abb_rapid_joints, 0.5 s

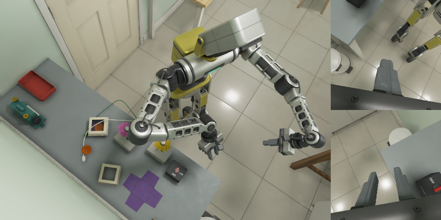R joints 114 55 -114 134 -117 69 77, 426 -182 244, 54 4 -84, 13 -99 4, 30. L joints 86 11 -67 44 -73 109 -96, 513 53 286, -42 -40 -81, -69 72 0, 0. Torso joints 459. Base. Camera 483 -573 1338, -31 26 -91, 52 85 7
T_ROB_R: MoveAbsJ [113.6,55.5,-114.3,134.0,-116.8,69.5,76.9], vmax, fine, tool0;
T_ROB_R: g_MoveTo 29.7;
T_ROB_L: MoveAbsJ [86.2,11.1,-67.0,44.0,-72.7,109.5,-95.8], vmax, fine, tool0;
T_ROB_L: g_MoveTo 0.0;
Set_torso [459.2];
Set_base [0.0,0.0,0.0];

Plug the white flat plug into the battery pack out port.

T_ROB_R: MoveAbsJ [113.7,55.6,-114.3,134.1,-116.8,69.5,76.8], vmax, fine, tool0;
T_ROB_L: MoveAbsJ [86.1,11.3,-67.0,44.3,-72.7,109.4,-95.7], vmax, fine, tool0;
Set_base [38.5,-6.6,-18.2];
